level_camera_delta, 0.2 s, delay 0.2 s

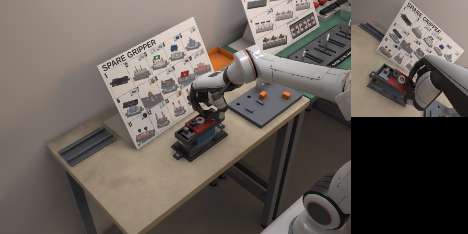R 67 849 943, -1 100 0, -66 -1 75, 8, tips 21 45 155, 28 84 157, 9 64 98, -14 60 88, -31 58 79. Base. Camera 942, -3 67 74, 100 4 0

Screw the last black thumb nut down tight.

R500500500500500500507t505495500i496506500m500500500r500500500l501500499 B500500500
